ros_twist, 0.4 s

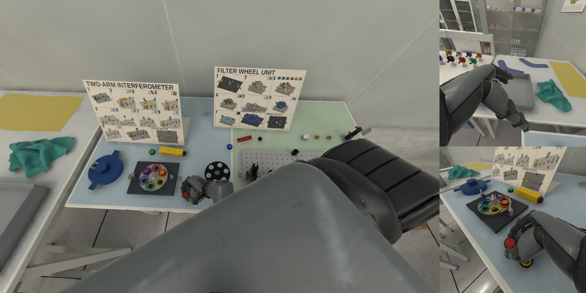R 298 32 16, -5 62 -79, 99 -6 -12, 13, tips 16 25 123, 25 65 125, 6 44 70, -13 40 62. L 434 540 323, 63 -11 -77, -17 -99 0, 96, tips 17 13 122, 29 -106 123, 6 -107 125, -18 -107 121. Base. Head -28 60. Camera 109 -31 672, 44 -23 -87, -47 -88 0

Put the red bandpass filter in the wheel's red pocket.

right_twist: {linear: {x: 0.052, y: 0.024, z: 0.142}, angular: {x: 0.00, y: 0.00, z: -0.05}}
right_gripper: {position: 0.000}
right_thumb: {thumb_x: -0.001, thumb_y: -0.019, thumb_z: 0.004}
right_index: {index_x: 0.003, index_y: 0.015, index_z: 0.005}
right_middle: {middle_x: 0.000, middle_y: 0.000, middle_z: -0.007}
right_ring: {ring_x: 0.000, ring_y: 0.003, ring_z: -0.006}
left_twist: {linear: {x: 0.000, y: 0.000, z: 0.000}, angular: {x: 0.00, y: 0.00, z: 0.00}}
left_gripper: {position: 0.096}
left_thumb: {thumb_x: 0.000, thumb_y: 0.000, thumb_z: 0.000}
left_index: {index_x: 0.000, index_y: 0.000, index_z: 0.000}
left_middle: {middle_x: 0.000, middle_y: 0.000, middle_z: 0.000}
left_ring: {ring_x: 0.000, ring_y: 0.000, ring_z: 0.000}
cmd_vel: {linear: {x: 0.000, y: 0.000}, angular: {z: 0.000}}
head: {pan: 0.00, tilt: 0.00}
